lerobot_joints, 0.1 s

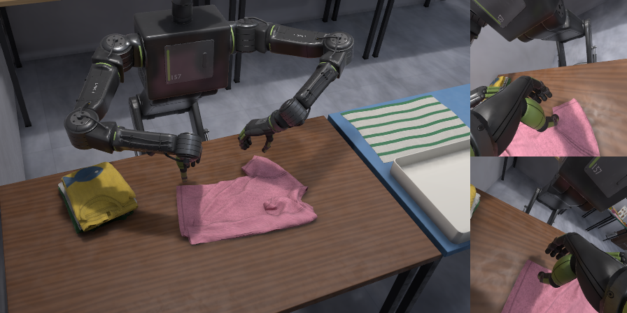R joints 79 31 -83 93 117 -99 -100, 373 -102 90, 0 1 -100, -96 28 0, 43, tips 15 18 125, 21 76 125, 4 76 125, -13 76 122, -28 79 109. L joints 102 48 -113 109 133 -72 -93, 337 156 96, -1 -1 -100, 76 65 -1, 41, tips 15 -19 124, 21 -75 125, 4 -75 125, -13 -76 122, -27 -77 109. Torso joints 334. Base. Camera 1398 -394 1138, -67 30 -68, 36 93 6
{"right_j1.pos": 79.0, "right_j2.pos": 31.1, "right_j3.pos": -83.0, "right_j4.pos": 93.0, "right_j5.pos": 117.4, "right_j6.pos": -98.5, "right_j7.pos": -99.6, "right_grip.pos": 45, "right_thumb_x.pos": 15.2, "right_thumb_y.pos": 17.6, "right_thumb_z.pos": 124.8, "right_index_x.pos": 21.0, "right_index_y.pos": 75.6, "right_index_z.pos": 125.3, "right_middle_x.pos": 4.1, "right_middle_y.pos": 76.1, "right_middle_z.pos": 125.3, "right_ring_x.pos": -12.6, "right_ring_y.pos": 76.4, "right_ring_z.pos": 121.6, "right_little_x.pos": -27.8, "right_little_y.pos": 78.6, "right_little_z.pos": 109.5, "left_j1.pos": 102.0, "left_j2.pos": 48.1, "left_j3.pos": -113.2, "left_j4.pos": 108.8, "left_j5.pos": 132.5, "left_j6.pos": -71.9, "left_j7.pos": -93.0, "left_grip.pos": 42, "left_thumb_x.pos": 15.2, "left_thumb_y.pos": -19.3, "left_thumb_z.pos": 123.9, "left_index_x.pos": 21.0, "left_index_y.pos": -74.8, "left_index_z.pos": 125.1, "left_middle_x.pos": 3.9, "left_middle_y.pos": -74.8, "left_middle_z.pos": 125.2, "left_ring_x.pos": -12.6, "left_ring_y.pos": -75.7, "left_ring_z.pos": 121.8, "left_little_x.pos": -27.2, "left_little_y.pos": -77.5, "left_little_z.pos": 109.0, "t1.pos": 333.9, "forward.pos": 0.0, "left.pos": 0.0, "turn_left.pos": 0.0}

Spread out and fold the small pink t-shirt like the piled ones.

{"right_j1.pos": 78.8, "right_j2.pos": 29.5, "right_j3.pos": -83.4, "right_j4.pos": 93.0, "right_j5.pos": 116.6, "right_j6.pos": -100.8, "right_j7.pos": -103.1, "right_grip.pos": 45, "right_thumb_x.pos": 15.1, "right_thumb_y.pos": 17.9, "right_thumb_z.pos": 124.8, "right_index_x.pos": 21.0, "right_index_y.pos": 75.9, "right_index_z.pos": 125.3, "right_middle_x.pos": 4.1, "right_middle_y.pos": 76.0, "right_middle_z.pos": 125.3, "right_ring_x.pos": -12.6, "right_ring_y.pos": 77.1, "right_ring_z.pos": 121.6, "right_little_x.pos": -27.9, "right_little_y.pos": 78.9, "right_little_z.pos": 109.5, "left_j1.pos": 101.3, "left_j2.pos": 46.5, "left_j3.pos": -112.9, "left_j4.pos": 108.9, "left_j5.pos": 131.5, "left_j6.pos": -73.8, "left_j7.pos": -95.5, "left_grip.pos": 43, "left_thumb_x.pos": 15.3, "left_thumb_y.pos": -18.7, "left_thumb_z.pos": 123.9, "left_index_x.pos": 21.0, "left_index_y.pos": -74.5, "left_index_z.pos": 125.1, "left_middle_x.pos": 3.9, "left_middle_y.pos": -74.9, "left_middle_z.pos": 125.2, "left_ring_x.pos": -12.6, "left_ring_y.pos": -74.9, "left_ring_z.pos": 121.8, "left_little_x.pos": -27.1, "left_little_y.pos": -76.9, "left_little_z.pos": 109.0, "t1.pos": 333.8, "forward.pos": 0.1, "left.pos": 0.1, "turn_left.pos": 0.0}
